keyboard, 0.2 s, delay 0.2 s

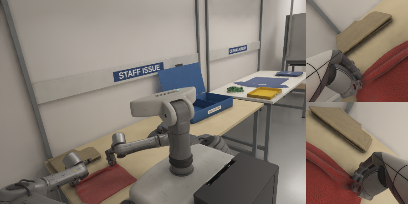R -341 732 1111, 0 100 0, -66 0 75, 1, tips 18 47 131, 25 64 134, 7 64 134, -11 61 131. L -522 731 952, 0 100 0, 66 0 -75, 0, tips 18 -47 131, 25 -64 135, 6 -64 134, -11 -60 132. Base. Camera 1549, -3 29 96, 99 11 0

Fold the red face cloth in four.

R> d1 r6 s1 i1 j1 x1 L> d2 r6 s1 i1 j1 x1
